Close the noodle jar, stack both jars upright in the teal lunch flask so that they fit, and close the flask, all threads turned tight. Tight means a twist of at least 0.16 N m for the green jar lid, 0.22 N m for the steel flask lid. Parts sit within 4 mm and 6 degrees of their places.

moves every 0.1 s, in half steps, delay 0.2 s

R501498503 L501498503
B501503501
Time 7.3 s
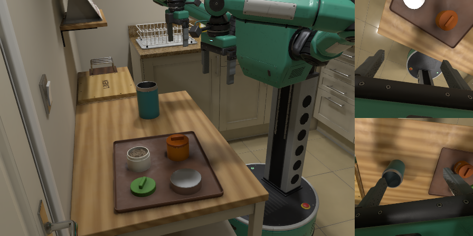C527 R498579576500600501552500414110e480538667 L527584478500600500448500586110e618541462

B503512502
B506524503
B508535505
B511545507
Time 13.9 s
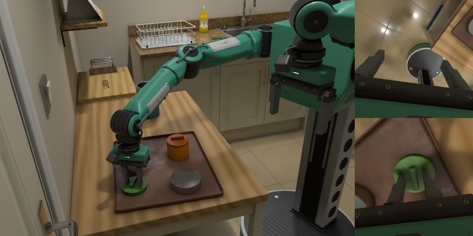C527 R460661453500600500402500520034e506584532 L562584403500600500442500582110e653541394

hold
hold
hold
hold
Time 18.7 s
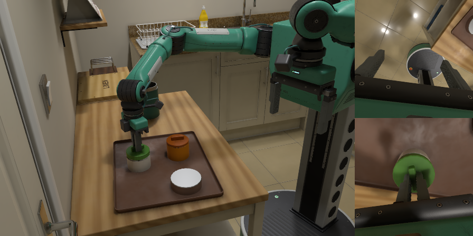C527 R460648483500600500539500408011e492573570 L562583403500600500442500581110e653541394

R502512504501612503500
R503510502502612501500
R503512502500614500500
R503512502502614501500e504492486
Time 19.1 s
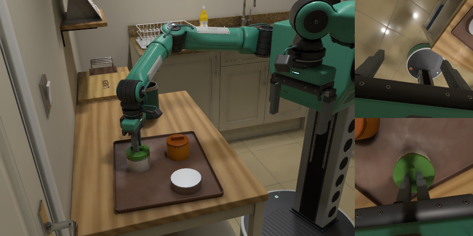C527 R460648483500600500468500405011e492571569 L562584403500600500442500581110e653541394

R503512502502612501500
R503512502502612501500
R503512502500612500500
R502512501500614500500
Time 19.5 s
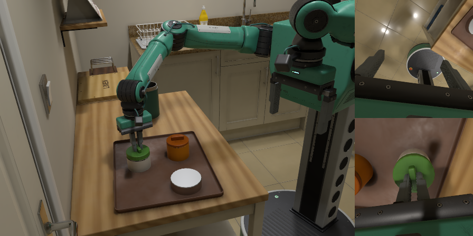C527 R460648483500600500408500460011e493568568 L562583403500600500442500582110e653541394

R502512501500614500500e503494483
R501512503500612500500e504492486
R501512503501612498500e505492484
R501512503500614500500
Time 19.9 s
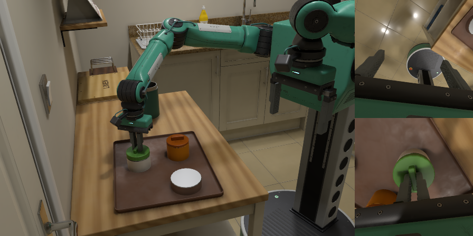C527 R460648483500600500414500550011e493565567 L562583403500600500442500581110e653541394

R501512503500614500500
R501512503501612498500e502506489
R501512503500612500500e499512494
R501512503500614500500
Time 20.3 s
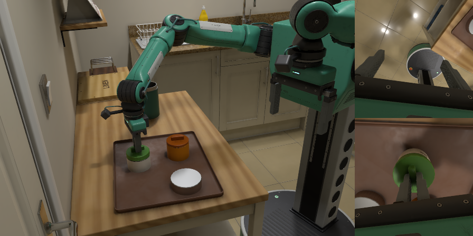C527 R460649483500600500479500598011e494563565 L562584403500600500442500581110e653541394

R501512503500614500500e500510493
R500510504500606500500e498514499
R501506506498566499500
R501500506500524500540
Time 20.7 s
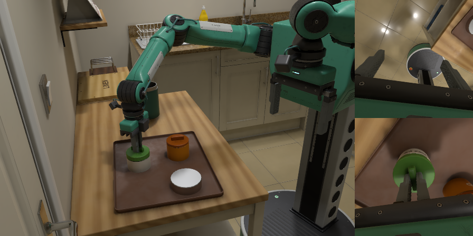C527 R460649483500600500557500582011e494563565 L562584403500600500442500582110e653541394

R501500506500506500540
R501498503498502499539
hold
hold
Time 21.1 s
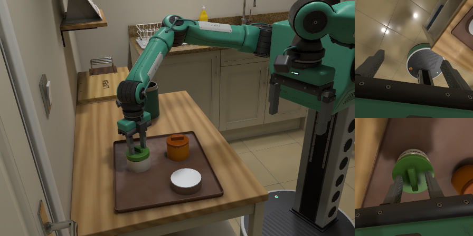C527 R460649483500600500566500575054e494563565 L561584403500600500442500582110e653541394

hold
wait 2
R502496501500456500500
R502496501500412500500
R502498504500396500500
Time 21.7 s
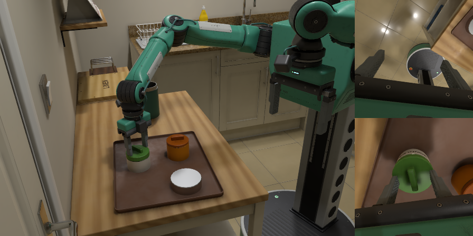C527 R460649483500600500563500578060e494563566 L561583403500600500442500582110e653541394

R501498503499396502500
R502498501499394502500
R502498501500394500500
R502498501500396500500
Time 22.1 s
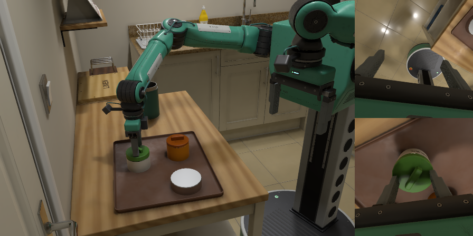C527 R460648483500600500491500600060e493566567 L561583403500600500442500582110e653541394

R502498501500396500500e500510496
R502498501499394502500
R502498501499394502500
R501498503500394500500
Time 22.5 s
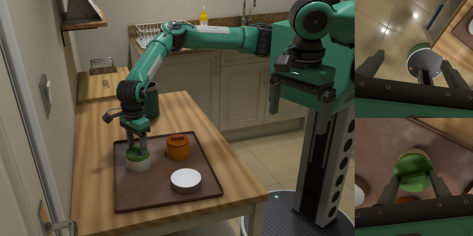C527 R460649483500600500423500564060e493569568 L561584403500600500442500581110e653541394

R502498501500394500500
R502500501500396500500
R502500501500396500484e500510493
R501500503500394500500
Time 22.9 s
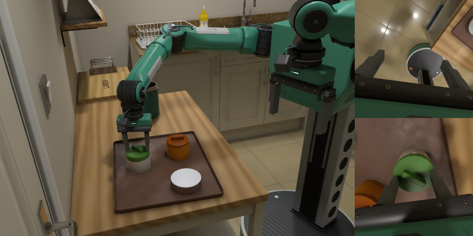C527 R460648483500600500402500481060e492572569 L561583403500600500442500582110e653541394

R502498501500402500500
R502498501500438500500
hold
R502498504
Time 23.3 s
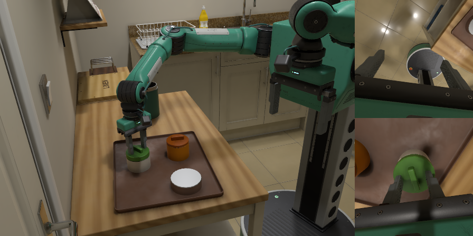C527 R460649483500600500434500425044e492573569 L561584403500600500442500582110e653541394

R502498504500500500460
R501498503500500500460
R501498503500500500460
R502500501500500500479
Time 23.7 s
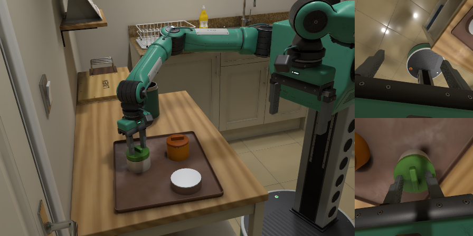C527 R460649483500600500435500424021e492573569 L561583403500600500442500581110e653541394

hold
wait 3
R502502501
R502506501500508500500
R502508501500542500500
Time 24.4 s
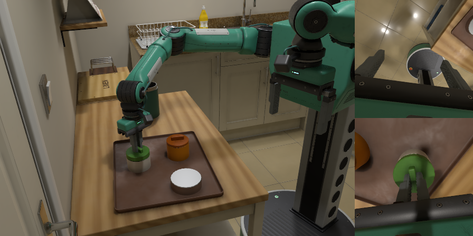C527 R460649483500600500435500424011e492573569 L561583403500600500442500582110e653541394

R502510501500578500500
R502510501500594500500e503500492
R502512501500598500500e504494490
R502514501500600500500
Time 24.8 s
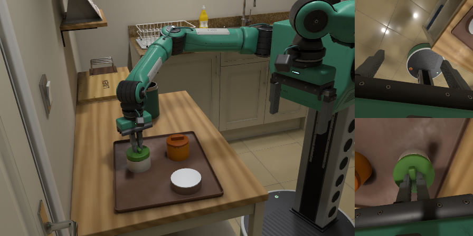C527 R460649483500600500408500462011e492573569 L562583403500600500442500581110e653541394

R503514502499600502500
R503516502499598502500
R503516502500598500500
R503518502498600499500
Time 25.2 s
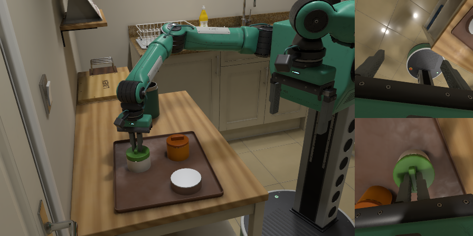C527 R460649483500600500403500525011e492571568 L562583403500600500442500582110e653541394

R503518502498600499500e502498489
R503520502500600500500
R503522502500598500500
R503522502500598500500
